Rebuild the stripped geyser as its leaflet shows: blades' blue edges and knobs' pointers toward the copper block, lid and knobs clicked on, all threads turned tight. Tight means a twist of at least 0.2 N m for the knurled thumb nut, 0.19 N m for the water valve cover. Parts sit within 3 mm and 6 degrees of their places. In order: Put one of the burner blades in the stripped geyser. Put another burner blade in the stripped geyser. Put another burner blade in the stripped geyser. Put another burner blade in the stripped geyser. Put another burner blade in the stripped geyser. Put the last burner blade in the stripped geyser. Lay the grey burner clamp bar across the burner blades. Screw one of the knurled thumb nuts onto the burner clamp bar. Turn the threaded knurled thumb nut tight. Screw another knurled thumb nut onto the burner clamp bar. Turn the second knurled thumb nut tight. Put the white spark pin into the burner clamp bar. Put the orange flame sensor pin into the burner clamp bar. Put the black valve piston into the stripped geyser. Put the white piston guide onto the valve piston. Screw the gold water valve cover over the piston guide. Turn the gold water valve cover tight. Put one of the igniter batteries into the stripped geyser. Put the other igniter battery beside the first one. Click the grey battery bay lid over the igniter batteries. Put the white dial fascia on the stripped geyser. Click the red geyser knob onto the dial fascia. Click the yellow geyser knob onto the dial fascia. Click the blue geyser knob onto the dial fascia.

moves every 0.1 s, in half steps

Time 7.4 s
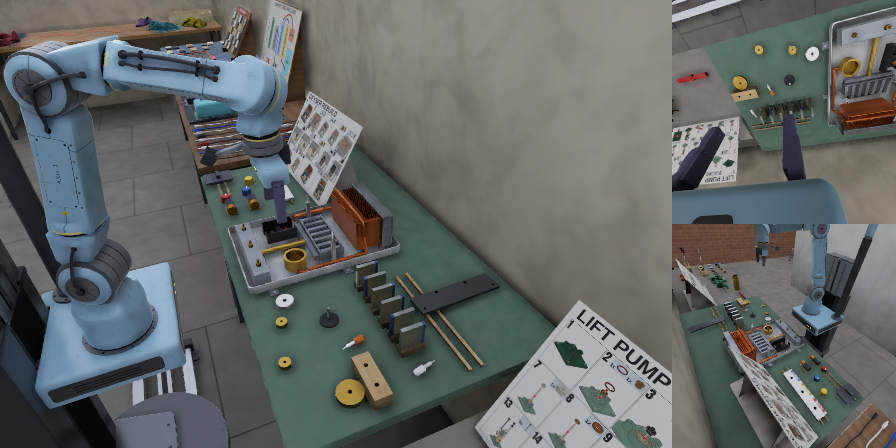C535 R467600417500600500462500592072e386544422

R500500500500500500497
R506508506
R516520516500500500488
R534540531
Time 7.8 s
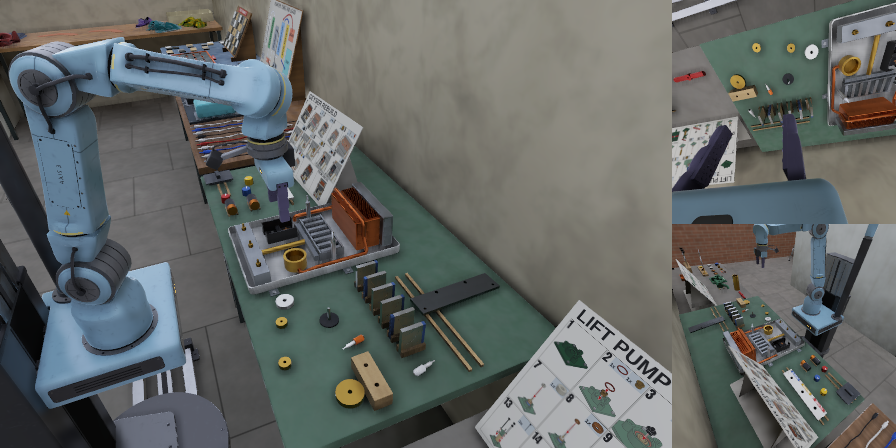C535 R470603420500600500462500592060e388545423

R554562545500500500489
R565580557
R568584563500502500490
R568586563
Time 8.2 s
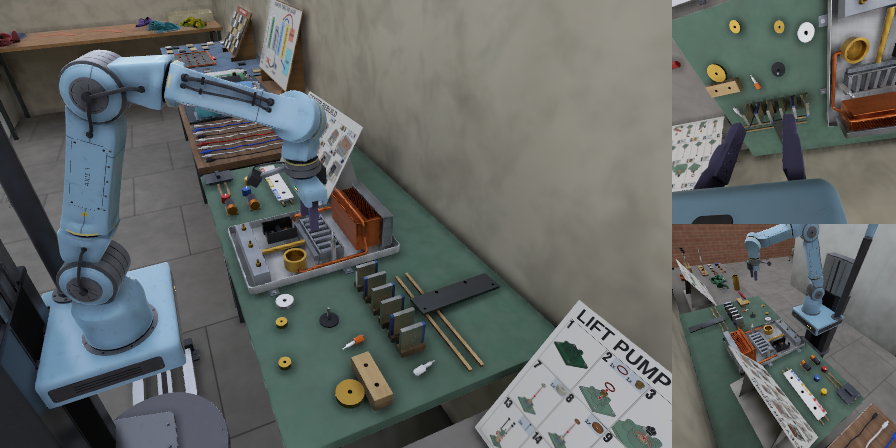C535 R484620432499600500462500593044e403549426

R568590563502500499490
R564592560502500499500
R565592557499502498490
R565596557
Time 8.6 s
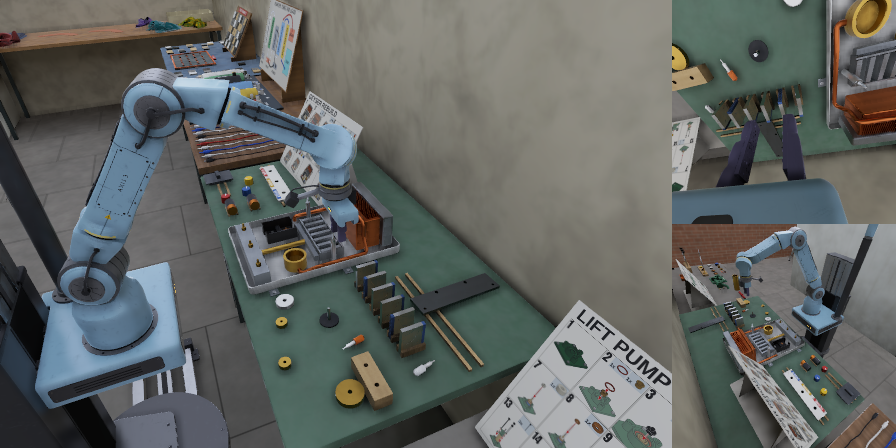C535 R498641445499600499463500593027e422558432

R561596555502500499492
R557592552502500499500
R552584546500500500497
R542570538
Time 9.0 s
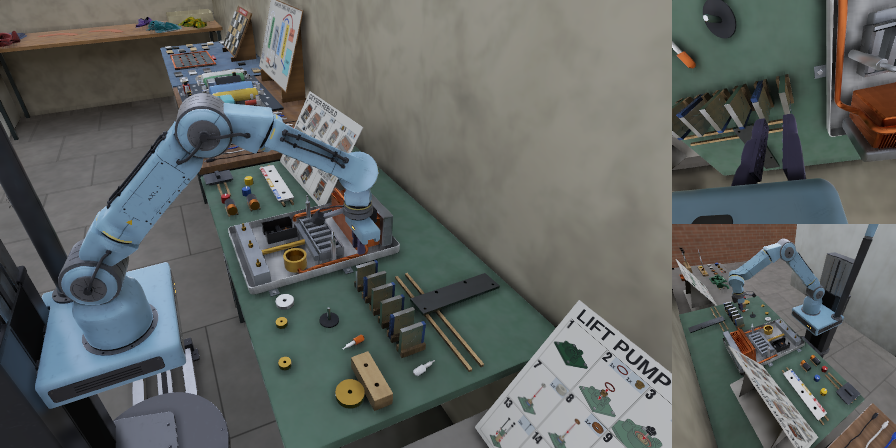C535 R510660455498600500463500593018e438572439

R534554527501502497500
R518536515501502497500
R507526508
R501516502
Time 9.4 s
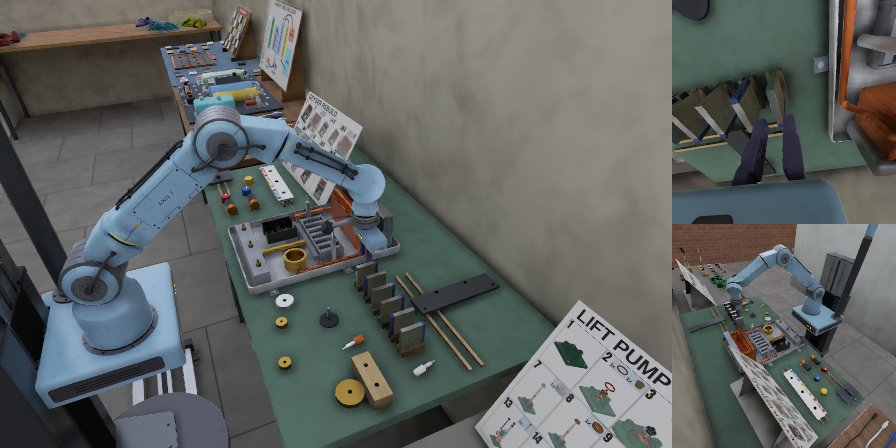C535 R513668458499600500463500593018e444579442

R500508500
hold
hold
hold
R502510499500498500500
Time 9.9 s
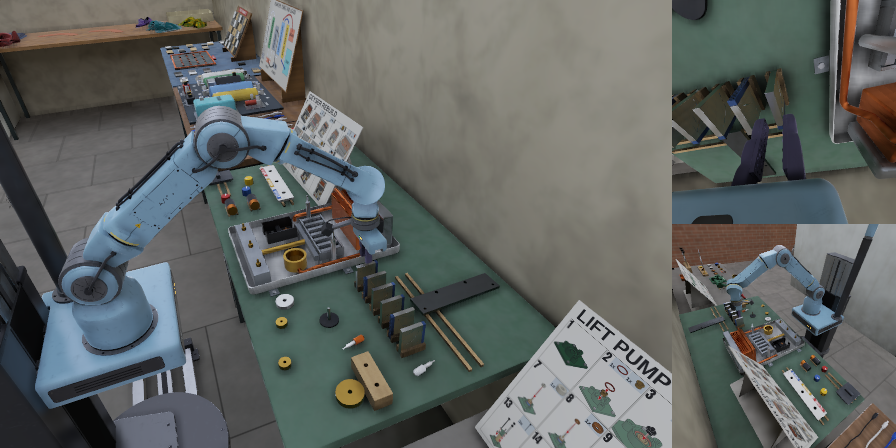C535 R514668458500600500463500593018e444579442

R504520500
R506530499
R505534497500498500500
R502534496
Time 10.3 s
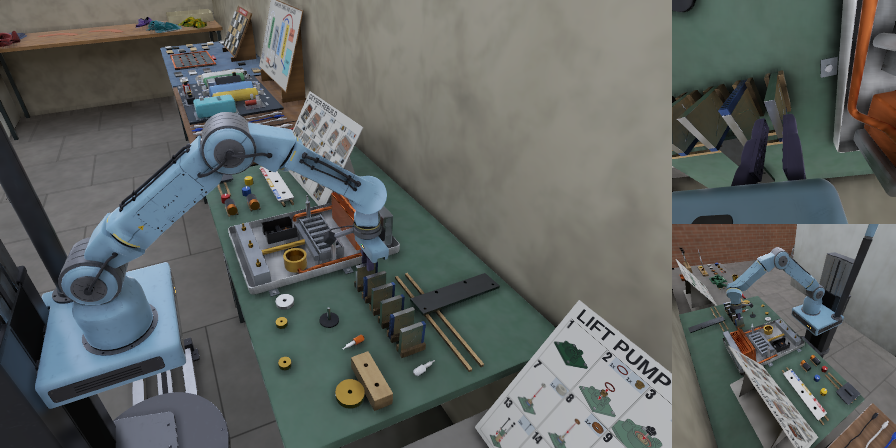C535 R515675458499600500462500592018e447582442

R501524497500500500482
R501512497500500500500
R501504497
R501502497
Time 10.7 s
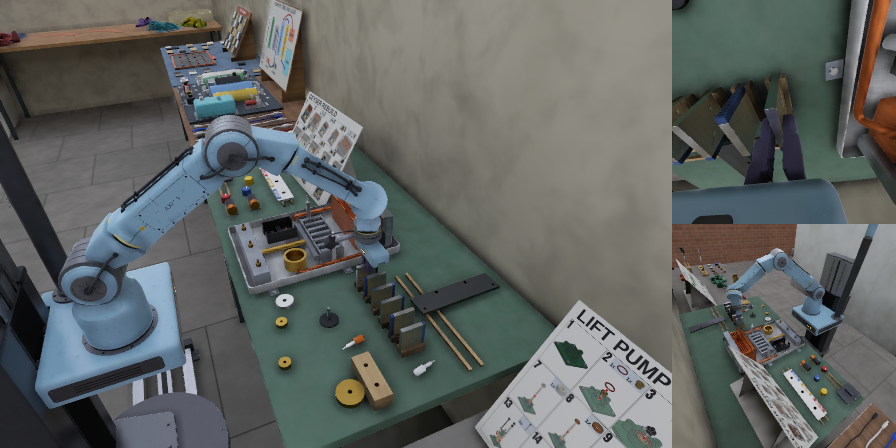C535 R515677457499600500462500592009e448584442

hold
hold
hold
R500482500
R493462504
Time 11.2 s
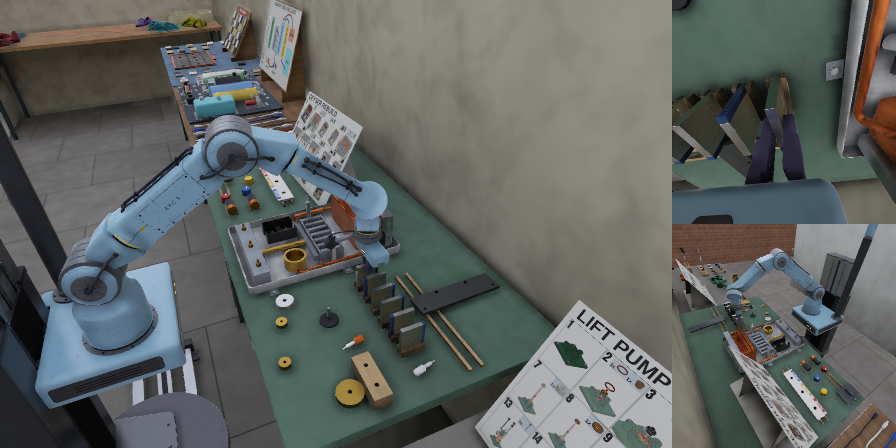C535 R515676457499600500462500592009e447583442

R457454522
R418460542
R395468553
R386474558
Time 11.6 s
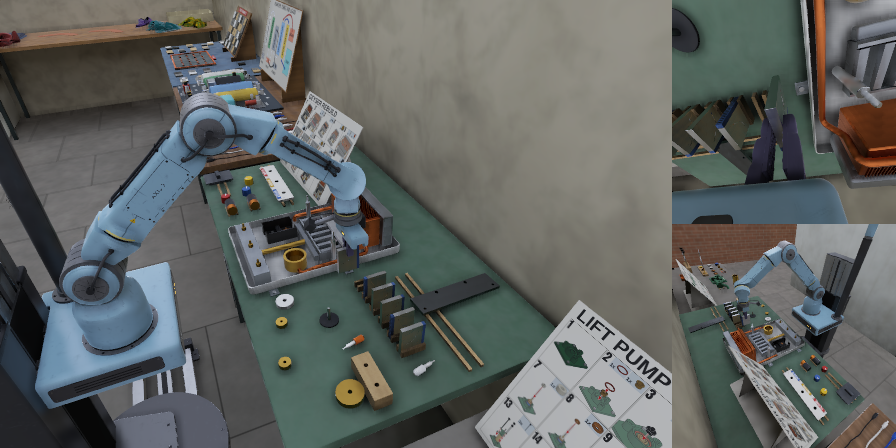C535 R500668465500600500462500592009e436571445

R385476565
R394478577
R414484595
R439488611
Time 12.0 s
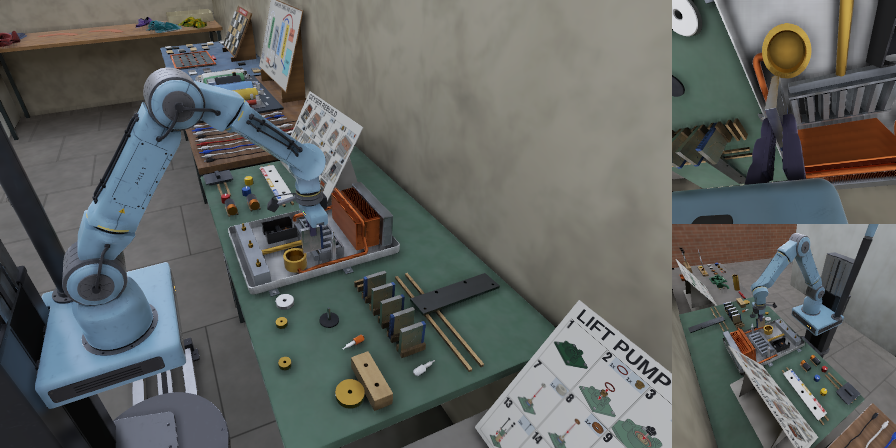C535 R478663482500600500462500592009e421562451

R468494622
R492500627
R506504623
R512504610502500499500
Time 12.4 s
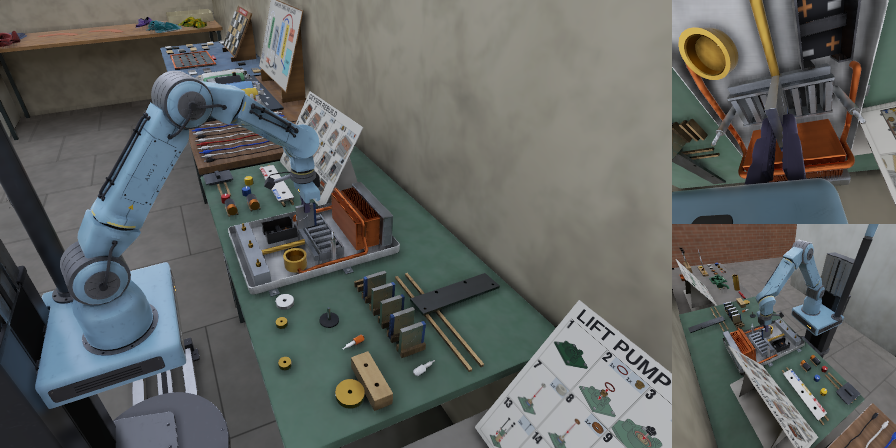C535 R474663509499600499462500592009e421569465

R511504588
R508506562
R504510535
R502516512
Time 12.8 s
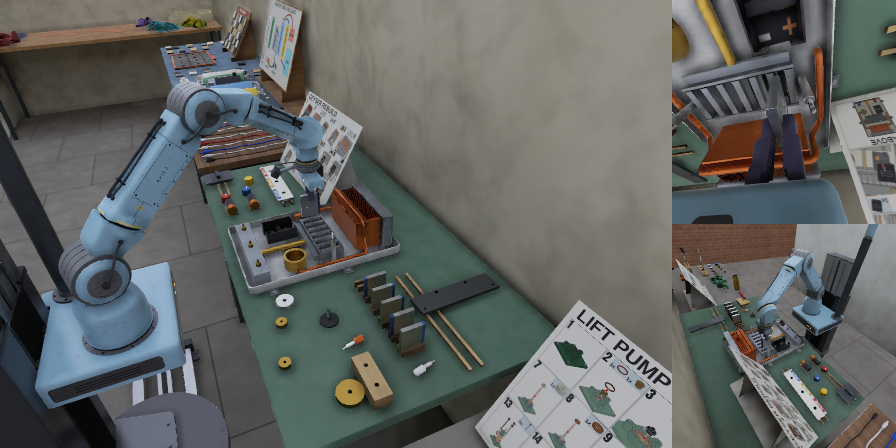C535 R476664524500600500462500592009e423576474

R501512502
R500506500
R500502500
hold
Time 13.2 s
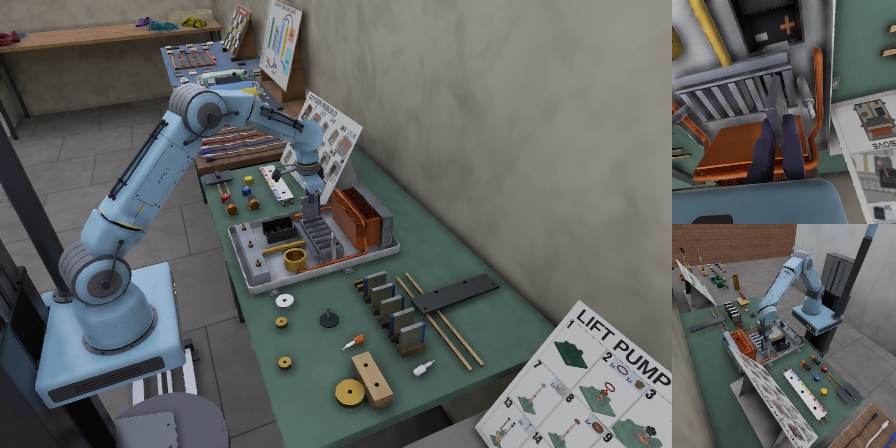C535 R476666524500600500462500592009e424577475

hold
hold
R500510500
R500524500499500498500
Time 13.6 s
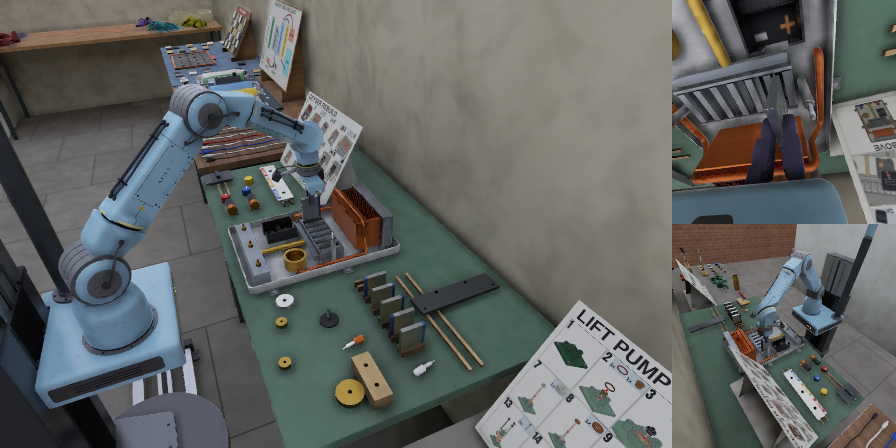C535 R476668524500600500462500592009e424577475

R500534500
R500534500
R499534498
R499528498
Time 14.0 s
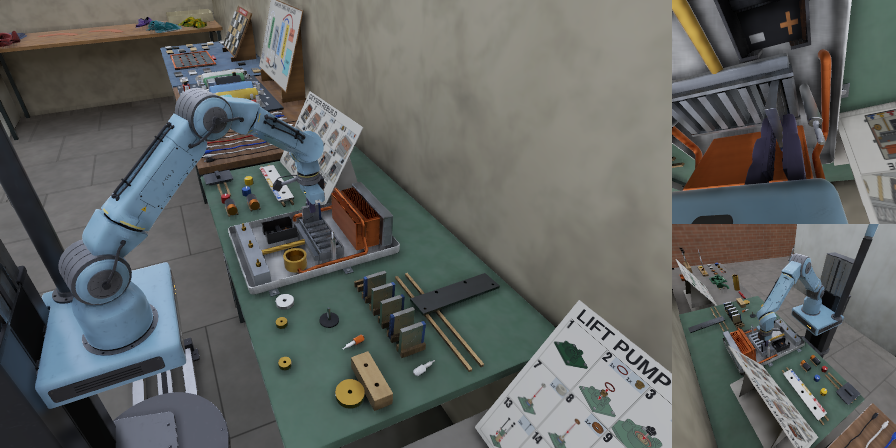C535 R477675524501600500462500592009e426580477

R499516498
hold
hold
R498500501498500501510
R497498502498500501506
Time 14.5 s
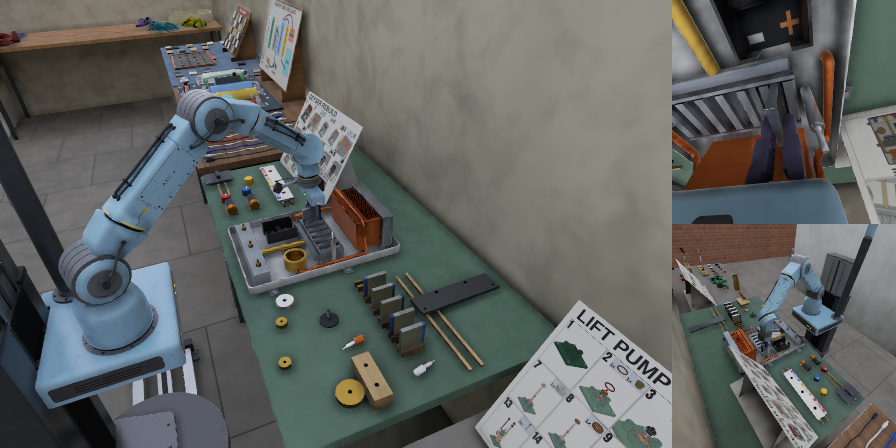C535 R477676524501600500462501592009e426581477

R498480501
R504460495500506500500
R518450471500534500500
R531450445500562500500
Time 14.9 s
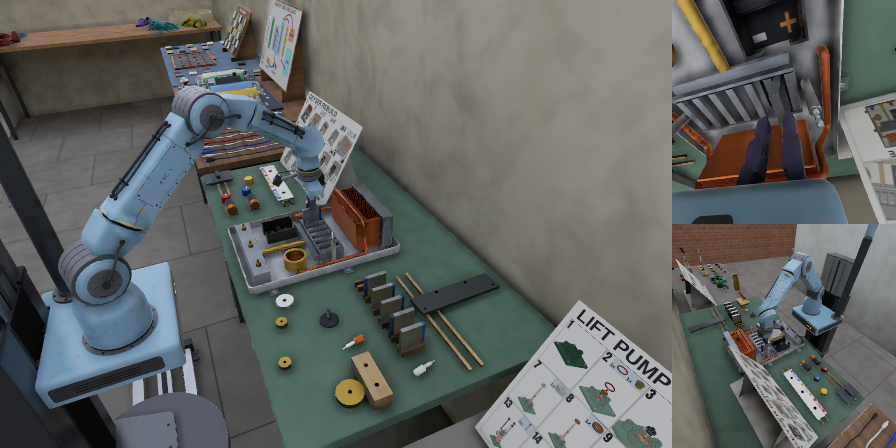C535 R478669522501600499472501596015e424578475

R540464429501580502500
R543480422501586502500
R544490424500586500500
R543490422500588500500
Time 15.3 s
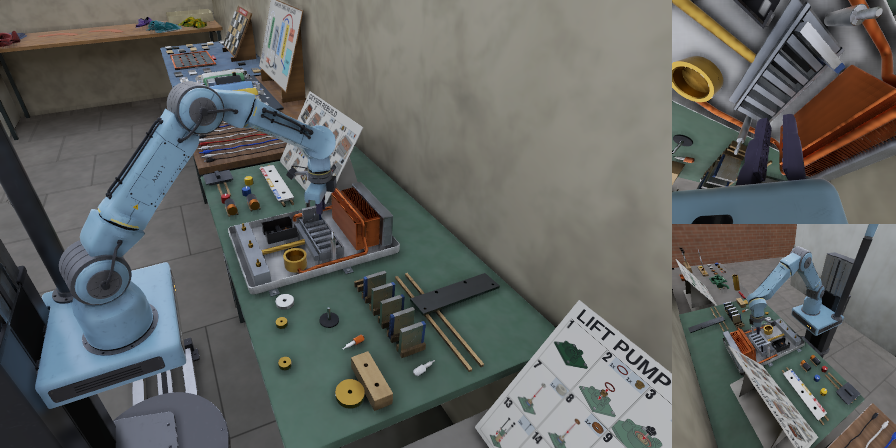C535 R487664505500600500534500594015e424574470

R542492423498586501500
R543494422498586501500
R546496423500588500500
R544498424500588500503
